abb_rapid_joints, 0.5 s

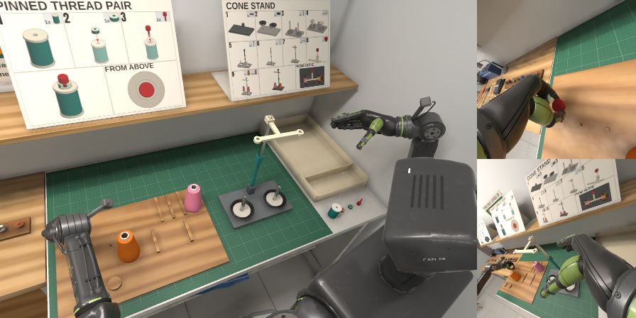R joints 26 51 37 126 98 -93 72, 358 -283 1183, 16 89 -42, 98 -18 0, 96, tips 15 -12 123, 21 106 124, 4 106 125, -13 107 122, -28 104 102. L joints 54 52 -44 65 48 -61 27, 615 481 849, 0 0 -100, -94 -34 0, 13, tips 15 -26 124, 15 -65 125, 7 -44 65, -10 -41 58, -21 -41 53. Torso joints 380. Base. Camera 43 415 1681, 53 -48 -70, -56 -81 14
T_ROB_R: MoveAbsJ [25.6,50.6,37.3,126.4,97.8,-92.6,71.7], vmax, fine, tool0;
T_ROB_R: g_MoveTo 96.0;
T_ROB_R: Set_thumb [15.0,-12.0,123.1];
T_ROB_R: Set_index [21.1,105.7,124.2];
T_ROB_R: Set_middle [4.0,106.2,125.3];
T_ROB_R: Set_ring [-12.5,106.7,121.6];
T_ROB_R: Set_little [-28.1,104.4,102.2];
T_ROB_L: MoveAbsJ [54.4,51.6,-44.2,65.1,47.9,-61.2,26.6], vmax, fine, tool0;
T_ROB_L: g_MoveTo 13.2;
T_ROB_L: Set_thumb [15.2,-26.1,124.1];
T_ROB_L: Set_index [15.0,-65.0,125.1];
T_ROB_L: Set_middle [7.0,-43.7,65.1];
T_ROB_L: Set_ring [-9.6,-41.3,57.5];
T_ROB_L: Set_little [-21.3,-40.7,52.7];
Set_torso [380.1];
Set_base [0.0,0.0,0.0];

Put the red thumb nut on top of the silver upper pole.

T_ROB_R: Set_thumb [14.9,-11.9,123.1];
T_ROB_R: Set_index [21.1,105.6,124.3];
T_ROB_R: Set_middle [3.9,106.2,125.3];
T_ROB_R: Set_ring [-12.6,106.7,121.6];
T_ROB_R: Set_little [-28.2,104.3,102.2];
T_ROB_L: MoveAbsJ [58.9,53.0,-44.2,77.4,50.4,-71.2,27.1], vmax, fine, tool0;
T_ROB_L: g_MoveTo 0.0;
T_ROB_L: Set_thumb [15.9,-41.3,120.4];
T_ROB_L: Set_index [16.9,-51.9,121.3];
T_ROB_L: Set_middle [6.9,-44.2,63.5];
T_ROB_L: Set_ring [-10.1,-41.9,56.4];
T_ROB_L: Set_little [-21.4,-41.7,50.9];
Set_base [-0.1,0.2,0.0];
